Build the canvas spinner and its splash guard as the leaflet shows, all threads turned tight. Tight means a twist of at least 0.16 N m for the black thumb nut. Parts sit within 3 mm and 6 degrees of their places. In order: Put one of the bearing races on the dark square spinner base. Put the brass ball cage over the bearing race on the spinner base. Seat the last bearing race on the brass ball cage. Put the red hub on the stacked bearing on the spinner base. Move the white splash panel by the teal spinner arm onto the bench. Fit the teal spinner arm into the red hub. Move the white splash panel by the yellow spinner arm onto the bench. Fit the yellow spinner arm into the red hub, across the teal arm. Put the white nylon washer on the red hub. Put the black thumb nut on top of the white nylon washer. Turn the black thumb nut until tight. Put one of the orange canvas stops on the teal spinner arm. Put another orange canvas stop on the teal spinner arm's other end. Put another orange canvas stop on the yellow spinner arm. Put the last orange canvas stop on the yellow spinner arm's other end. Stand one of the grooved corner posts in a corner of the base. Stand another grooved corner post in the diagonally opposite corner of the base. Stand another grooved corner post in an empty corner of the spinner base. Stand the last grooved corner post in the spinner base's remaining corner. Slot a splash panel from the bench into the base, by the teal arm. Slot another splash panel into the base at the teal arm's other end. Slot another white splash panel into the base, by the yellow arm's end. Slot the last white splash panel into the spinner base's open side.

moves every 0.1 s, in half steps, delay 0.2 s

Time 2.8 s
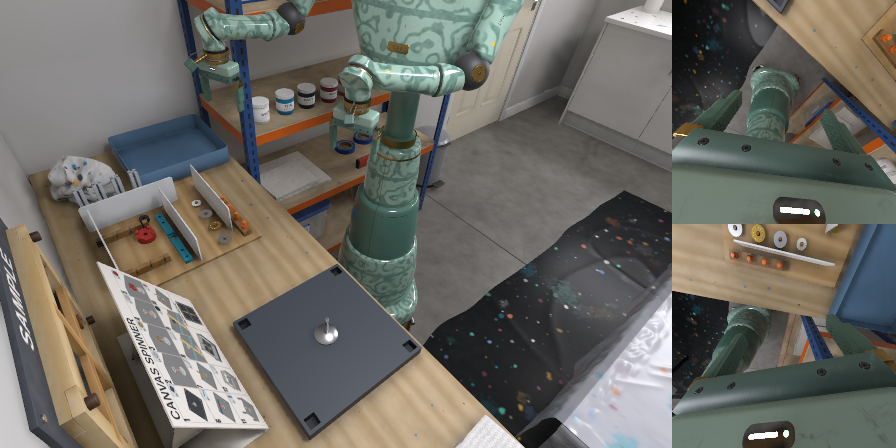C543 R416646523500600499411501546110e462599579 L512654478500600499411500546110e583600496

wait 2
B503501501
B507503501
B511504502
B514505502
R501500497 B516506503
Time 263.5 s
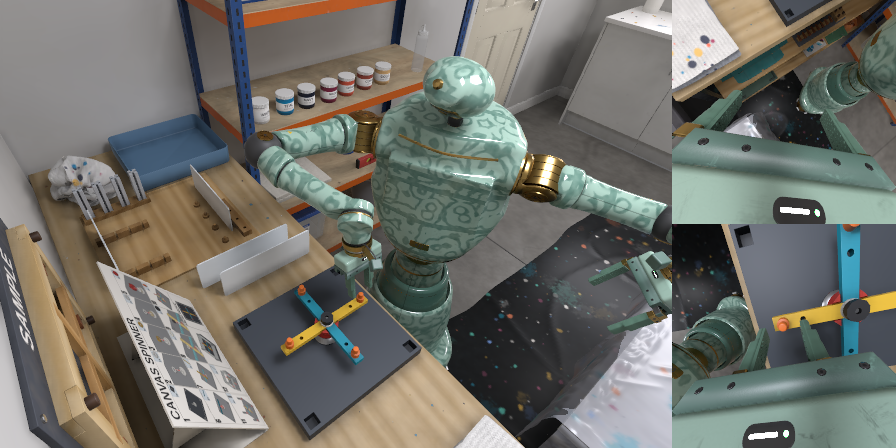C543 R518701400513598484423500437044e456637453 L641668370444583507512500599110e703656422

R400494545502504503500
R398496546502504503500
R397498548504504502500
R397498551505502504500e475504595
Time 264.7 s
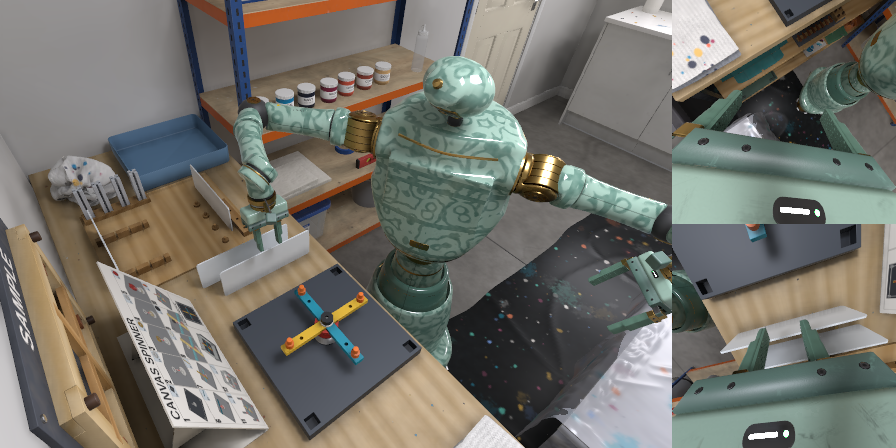C543 R457697432508599489418500443044e441643508 L641668370444583507512500599110e703656422

R413496574505504504500
R417496577505504504500
R419496580505504504500
R421496583
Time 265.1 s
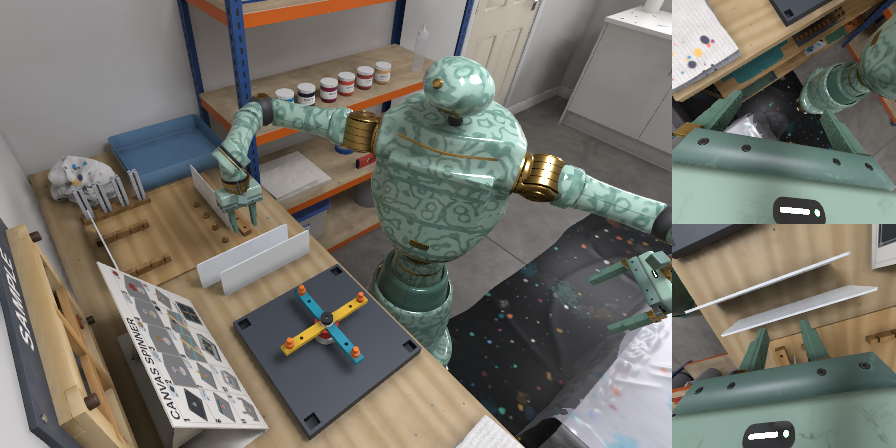C543 R436696450506599491416500445044e445648525 L641668370444583507512500599110e703656422

R425496585502504503500e522518543
R427496589504504502500e523520540
R431496591505504504500e521520534
R435496593505504504500e520516532
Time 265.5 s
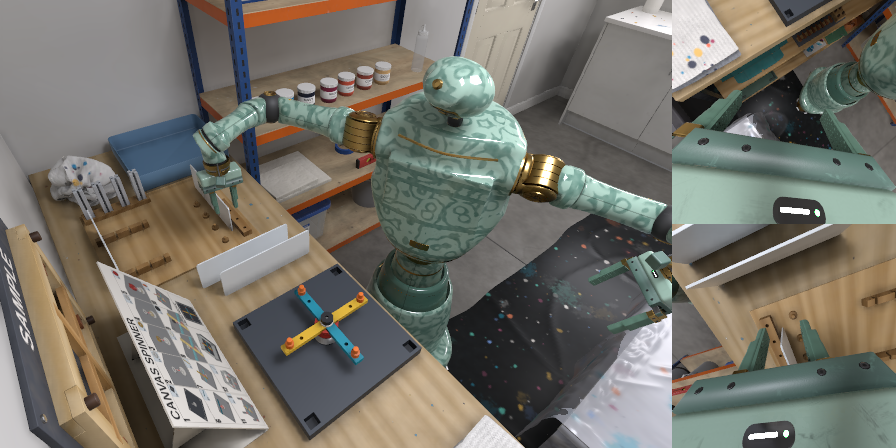C543 R422696465505600492415500447044e449651533 L641668370444583507512500599110e703656422

R437496596504504502500e518510529
R441494598504504502500e517512525
R444494599505504504500
R445494601505504504500
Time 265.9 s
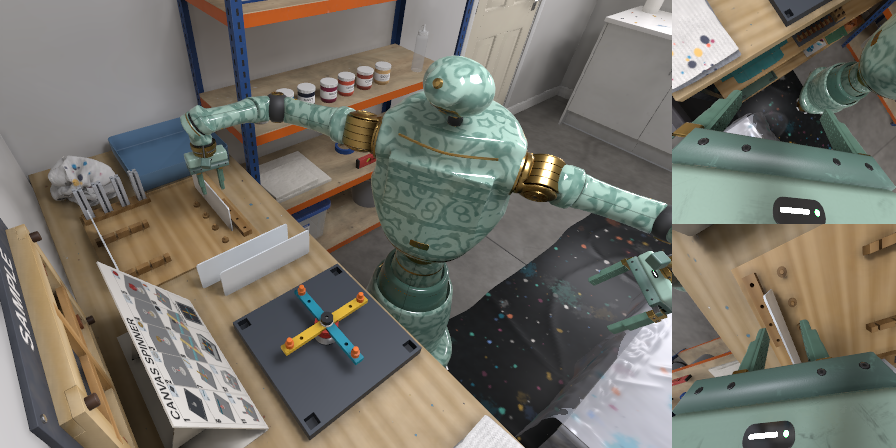C543 R408695486504600494414500449044e453654540 L641668370444583507512500599110e703656422

R446496602505504504500
R449496603504504502500e507510507
R451494602504504502500e503510501
R454494599504504502500e498502497
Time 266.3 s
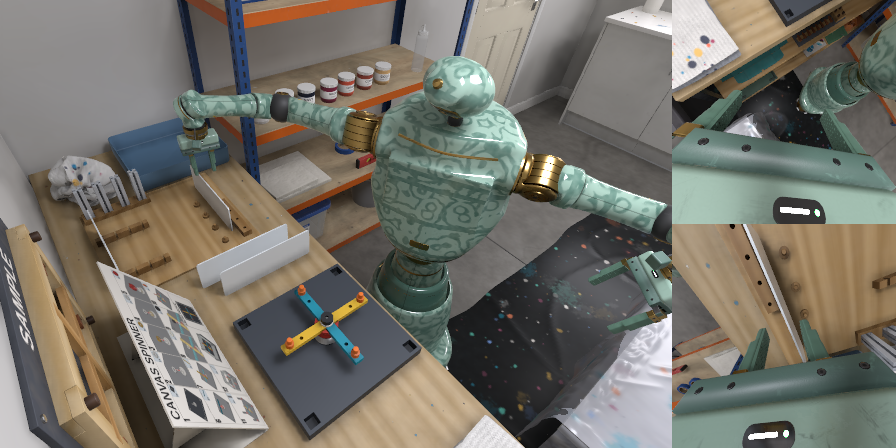C543 R396694510502600497412500452044e457657545 L641668370444583507512500599110e703656422

R457494597505504504500e495500493
R462496586e488500486
R468496570504502502500
R476496553504502502500
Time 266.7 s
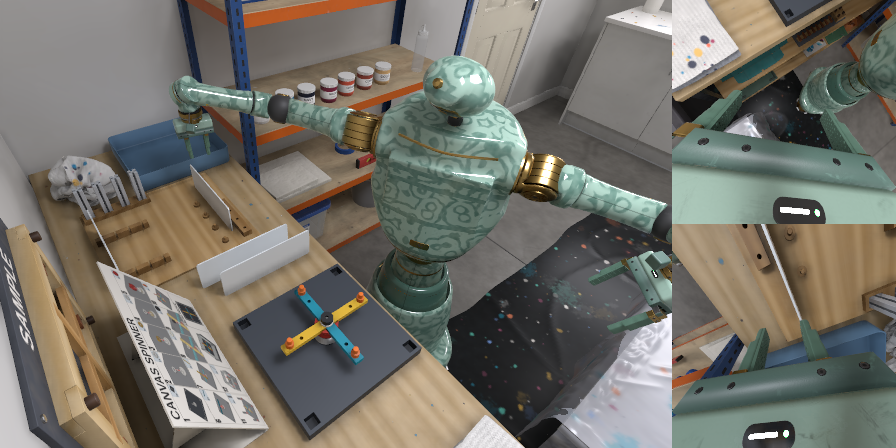C543 R388693528501600498411500454044e456657544 L641668370444583507512500599110e703656422

R483496539
R490496521
hold
R498500501503500501500
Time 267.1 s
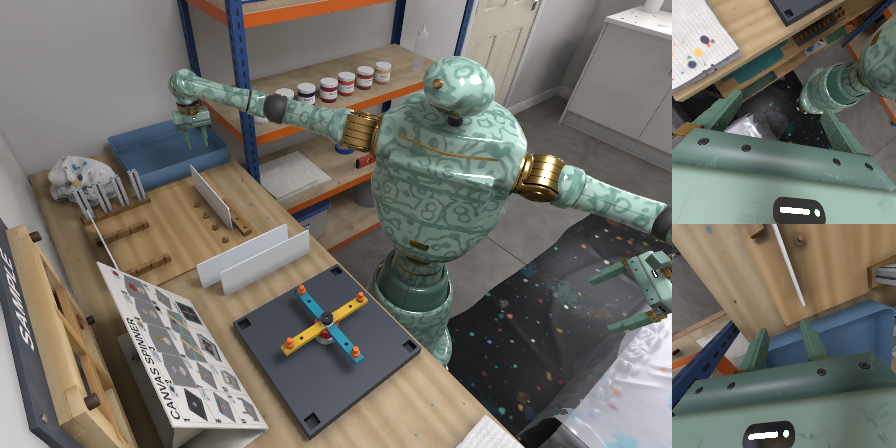C543 R384693538500600499411500455044e454656541 L641668370444583507512500599110e703656422

R500500500
hold
B500495504
B500485510
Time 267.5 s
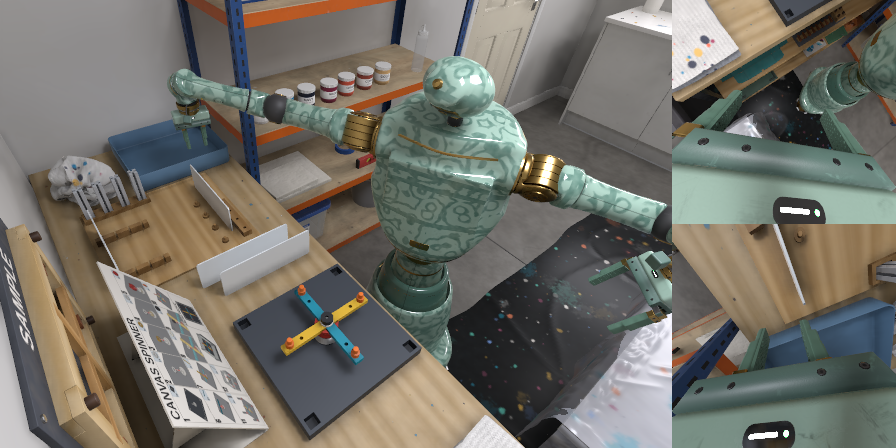C543 R384693539500600500411500455044e454655541 L641668370444583507512500599110e703656422

B500474517
B500466522
B501459527
B501455530
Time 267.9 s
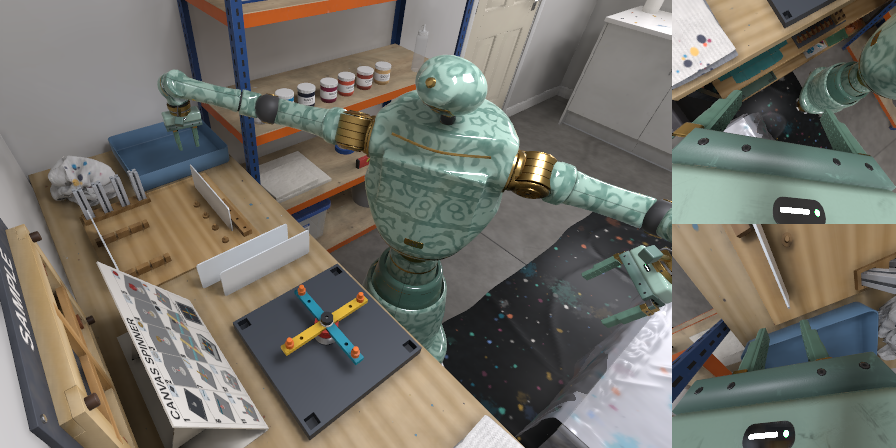C543 R375693534500600500413500451044e447655540 L638668375444582505509500600110e699656428

B501453532
B501453531
B501456529
B500461526
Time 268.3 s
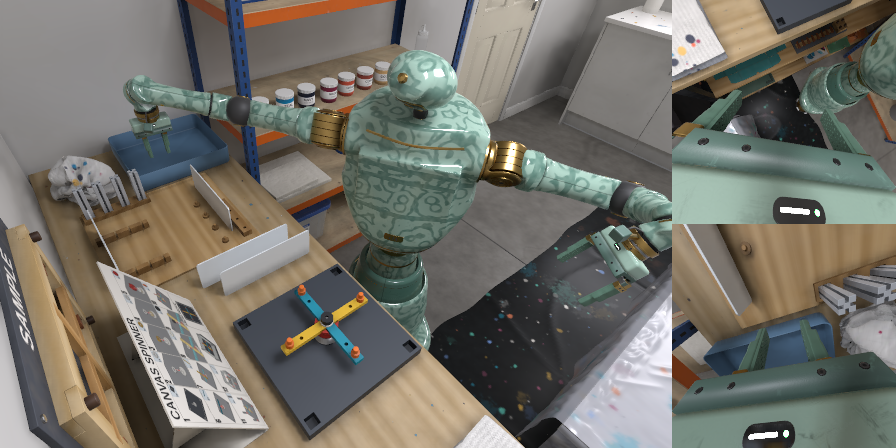C543 R354693522500600500417500444044e426655534 L630668388444583500500500600110e687656445

B500469521
B500478515
B500489507
hold
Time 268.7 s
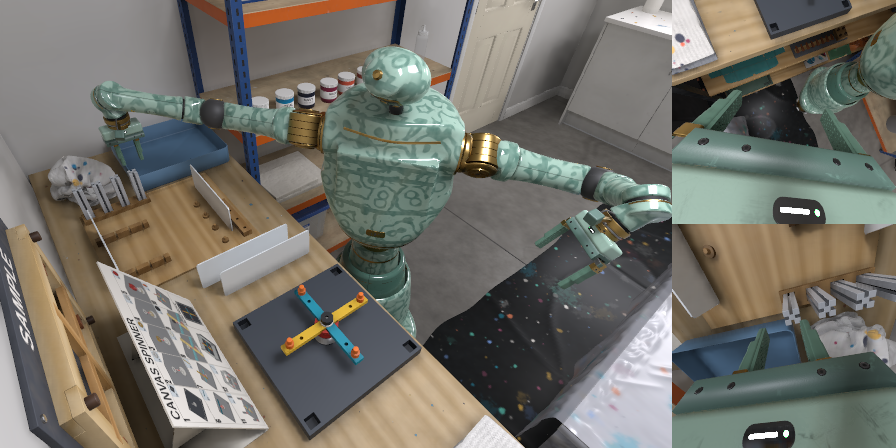C543 R338693512500600500422500438044e407655528 L623668397444583496492500600110e675656459

hold
hold
hold
hold
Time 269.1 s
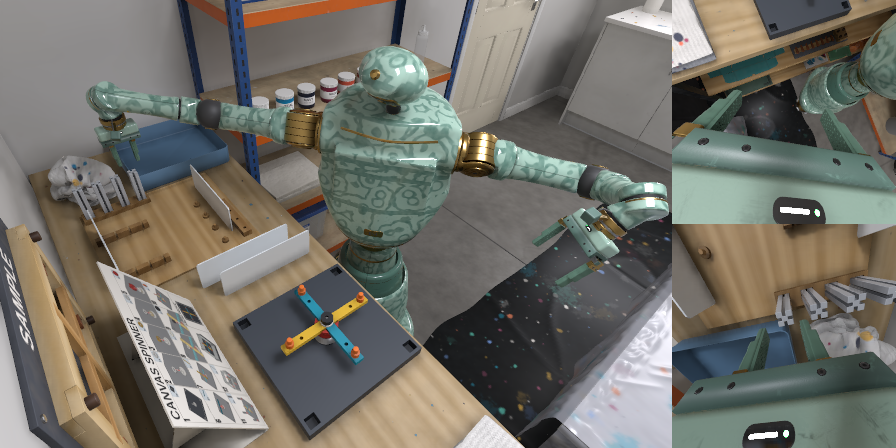C543 R337693510500600500422500437044e404655527 L623668398444583495492500600110e672656462

hold
R501500502
R498510501
R498520501
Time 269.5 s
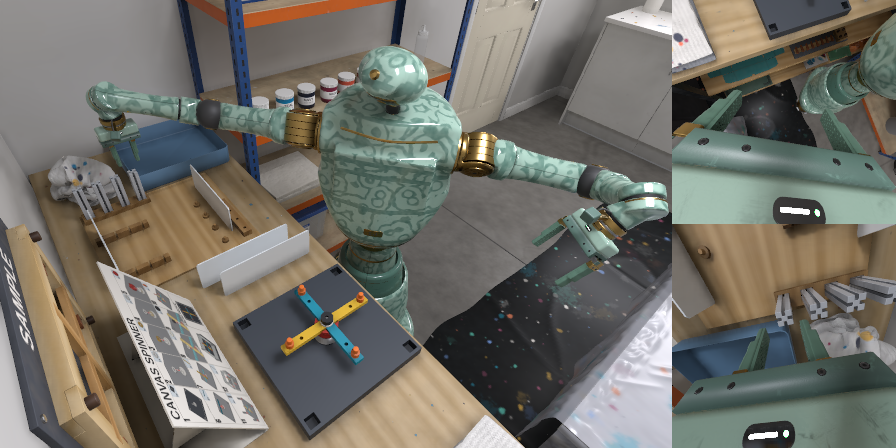C543 R336693511500600500422500438044e405655527 L622668398444583495492500600110e672656462

R498516501
hold
hold
hold
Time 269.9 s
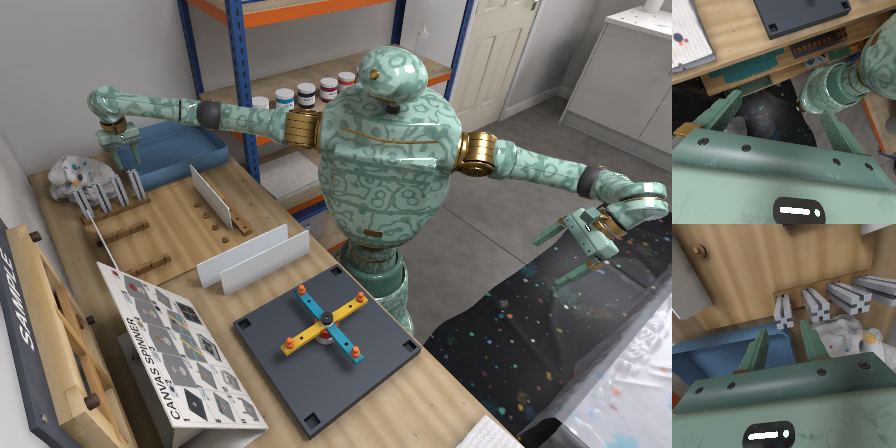C543 R336696511500600500422500438044e405656527 L622668398444583495492500600110e672656462

R502512499
R503524498498500501500
R503538498
R503544498
R502544499
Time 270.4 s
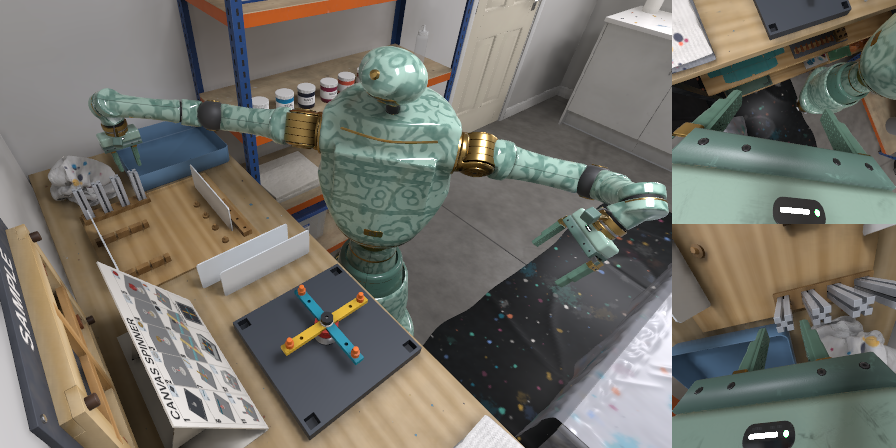C543 R336699510500600500422500438044e406658529 L622668398444583495492500600110e672656462

R500540500
R500530500
R500520500
R501510502
